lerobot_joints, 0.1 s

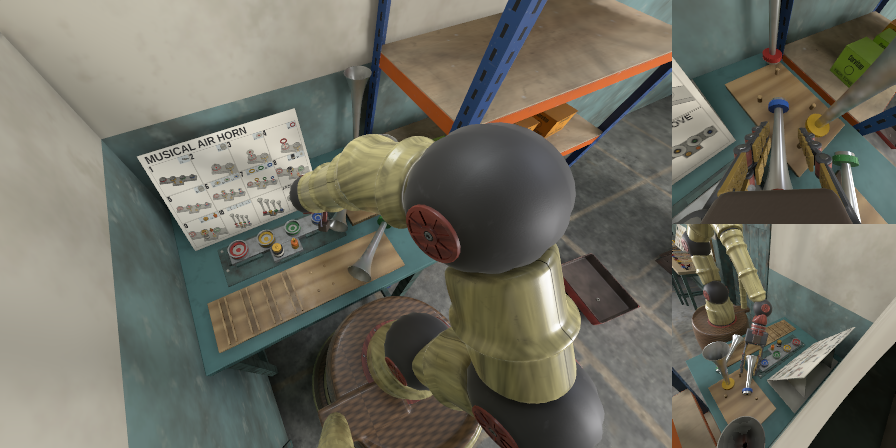R joints -13 -21 54 110 -68 39 100, 496 -58 86, 40 -50 -77, -58 -79 21, 45. Torso joints 96. Camera 36 166 772, 47 -20 -86, -39 -92 0
{"j1.pos": -12.8, "j2.pos": -21.0, "j3.pos": 53.6, "j4.pos": 109.9, "j5.pos": -67.5, "j6.pos": 38.6, "j7.pos": 100.3, "grip.pos": 34, "t1.pos": 96.1}

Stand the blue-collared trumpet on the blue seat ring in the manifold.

{"j1.pos": -12.7, "j2.pos": -20.4, "j3.pos": 54.4, "j4.pos": 109.1, "j5.pos": -67.9, "j6.pos": 38.3, "j7.pos": 101.4, "grip.pos": 34, "t1.pos": 96.1}
